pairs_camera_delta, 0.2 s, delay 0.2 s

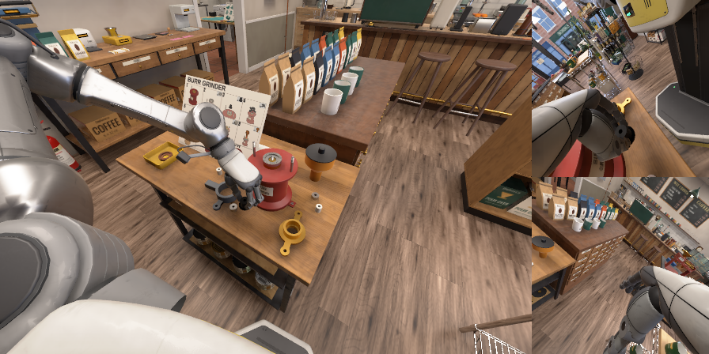R 500 17 126, 0 70 71, 42 -65 64, 104, tips 9 -10 133, 25 112 135, 7 113 135, -11 113 131. L -60 67 546, 1 70 72, -83 -39 39, 16, tips 16 -34 133, 26 -67 135, 7 -67 135, -11 -45 63. Base. Head 25 45. Camera 546, 0 -70 -71

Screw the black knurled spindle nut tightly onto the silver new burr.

R: position x=+0 y=+0 z=+0 rotation rx=+0.0 ry=-0.1 rz=+0.1 | L: position x=+23 y=-98 z=-51 rotation rx=-0.7 ry=-10.6 rz=-11.2 grip=-15 thumb thumb_x=+2 thumb_y=-24 thumb_z=-9 index index_x=-2 index_y=+14 index_z=-5 middle middle_x=-1 middle_y=+13 middle_z=-6 ring ring_x=+0 ring_y=-2 ring_z=-3 | base forward=+0 left=+0 turn_left=+0.0
